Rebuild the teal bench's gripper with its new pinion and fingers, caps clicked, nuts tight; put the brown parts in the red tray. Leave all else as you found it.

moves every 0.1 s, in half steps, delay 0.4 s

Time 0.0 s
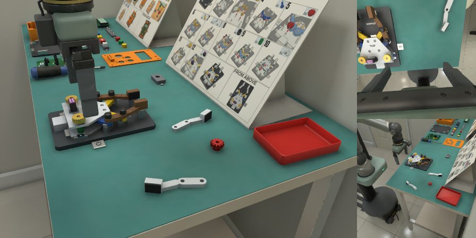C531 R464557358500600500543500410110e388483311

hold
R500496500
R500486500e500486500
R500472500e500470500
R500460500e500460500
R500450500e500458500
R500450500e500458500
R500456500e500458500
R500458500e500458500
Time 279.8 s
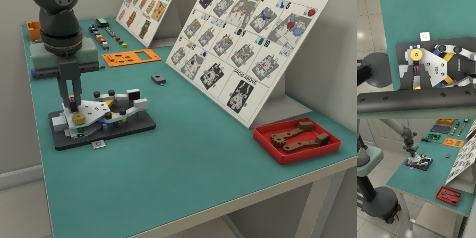C531 R447579392492598517590500543011e409460330

hold
R500500500
hold
hold
hold
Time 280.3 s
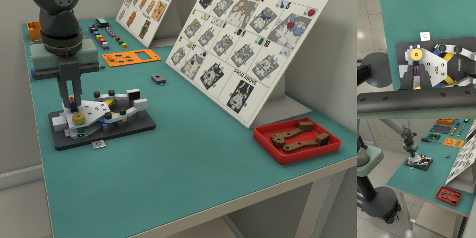C531 R447579392492598517590500543011e409460330

R500498500
hold
hold
hold
R500500500500500500513
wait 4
R500496500
R500488500
R500474500497500499500
R499458498
R499438494492500497500
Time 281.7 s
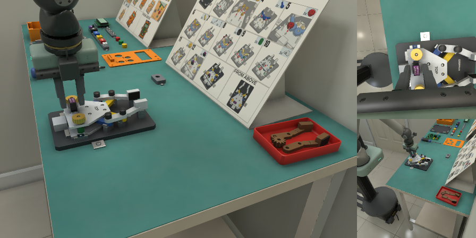C531 R447579392492598517590500543024e409460330

R499420489486500493536
R498410487482500491500
R498414487482500491500
R500434491486500493500
R501458493489500496500
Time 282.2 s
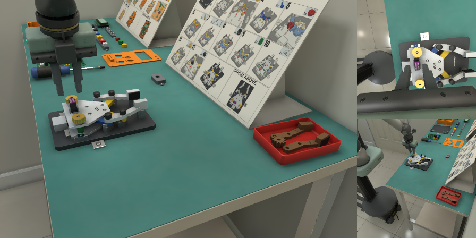C531 R446571391493599515590500543024e403457328

R500480496
hold
hold
hold
R505514496500496500471
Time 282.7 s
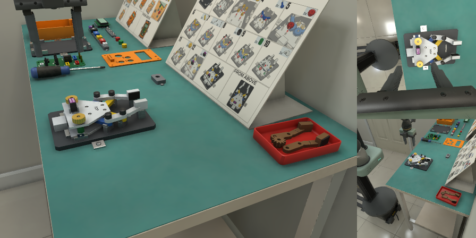C531 R446550388500600500590500543060e395454324

R509532491500492500500
R516558482500486500500
R519580475500480500500
R522588472500476500500
R521586475500478500500
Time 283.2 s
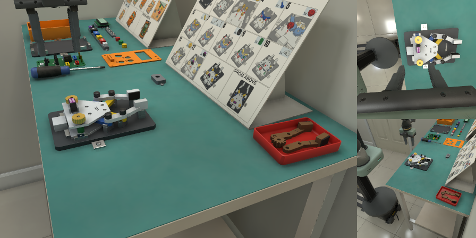C531 R447550388500600500590500544049e395454324

R515564480500484500500
R509540487500490500500
R506518493501494497500
hold
R500500500500500500500
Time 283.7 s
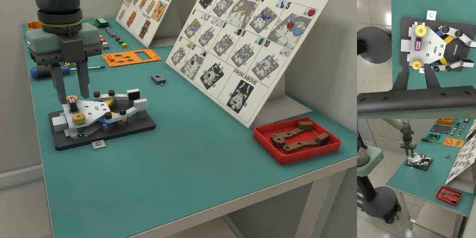C531 R452572381500600499580501561031e404457328

hold
hold
R500504500
R500512500
R500518500
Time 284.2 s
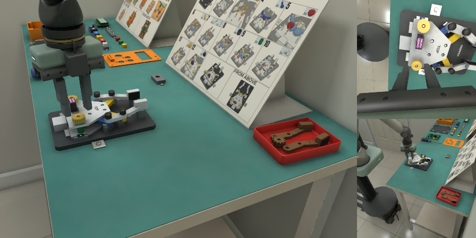C531 R453576380500600500577500563031e406459329

R500522500
R500518500
R501512502
hold
R500502500
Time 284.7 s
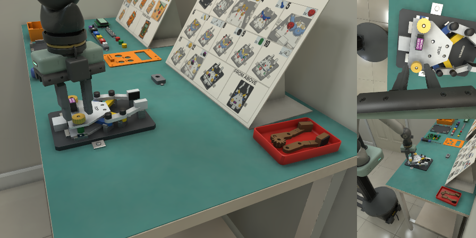C531 R453579380500600500577500563031e408459330

R500500500500500500469
hold
hold
hold
hold
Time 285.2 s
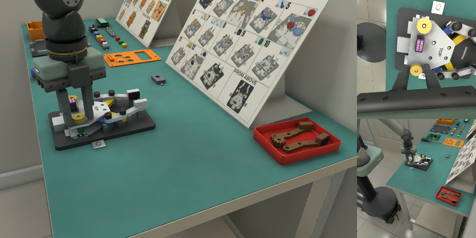C531 R453581380500600500577500563031e409460331

hold
R500500500500544500500
R500500500500582500500
R501500502500562500500
hold
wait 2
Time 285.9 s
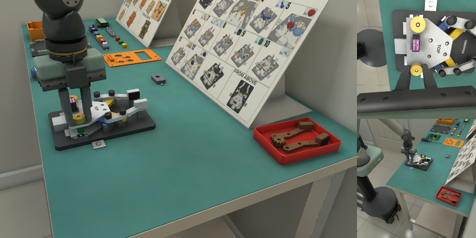C531 R453581380500600500589500546024e408460332

R500500500500514500500
R500500500500526500500
R500500500500520500500
hold
hold
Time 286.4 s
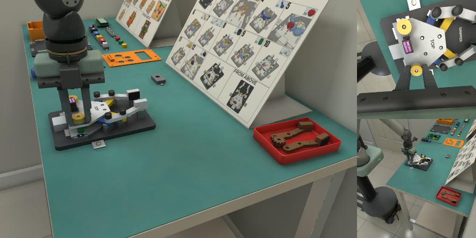C531 R453581380500600500596500527023e407460333

R500500500500502500510
R500500500500502500507
hold
R500500500500500500500
R500498500
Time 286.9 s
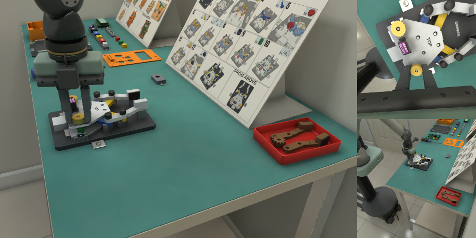C531 R453581380500600500599500517023e407460333

R500494500
R500488500
R498472501
R496456502
R495432503
R491414504500500500529
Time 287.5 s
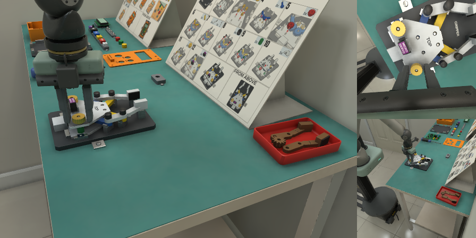C531 R453581380500600500599500516030e407460333

R487404506
R487406506
R491428504
R495456503
R496480502
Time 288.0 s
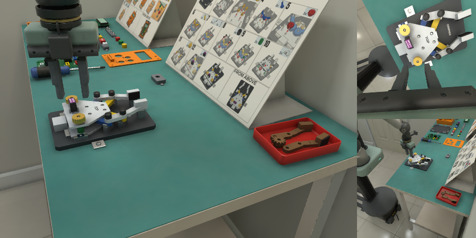C531 R452566381500600500599500516048e400456327

hold
R500500500
hold
hold
hold
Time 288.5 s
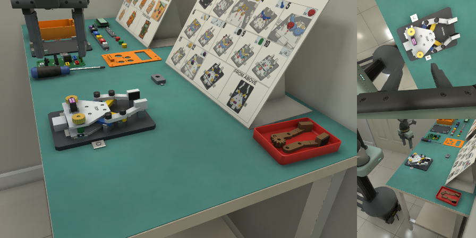C531 R450549382500600500599500516059e393453322

hold
hold
hold
hold
hold
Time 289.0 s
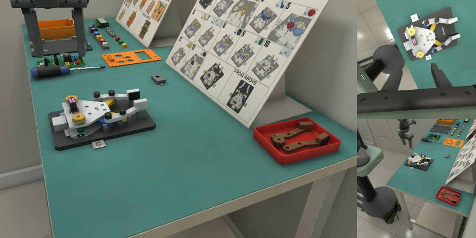C531 R449549382500600500599500516059e393453322

hold
hold
hold
hold
hold
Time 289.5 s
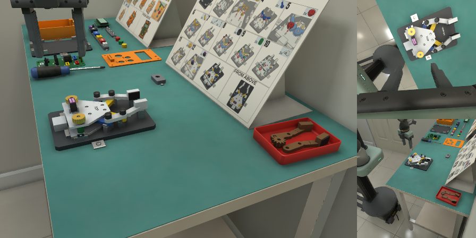C531 R449549382500600500599500516059e393453322

done
